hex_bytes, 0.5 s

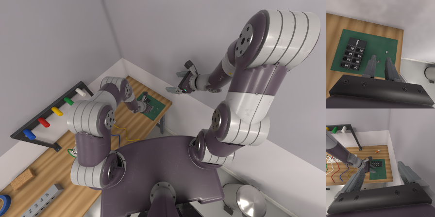R 56 523 424, -65 59 49, 53 -11 84, 94. L -99 846 455, 32 83 45, 82 0 -58, 27. Camera 928, 0 89 46, 100 0 0

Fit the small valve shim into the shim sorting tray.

7FD8047FF80080080000078C9689F77C07CE872B5B
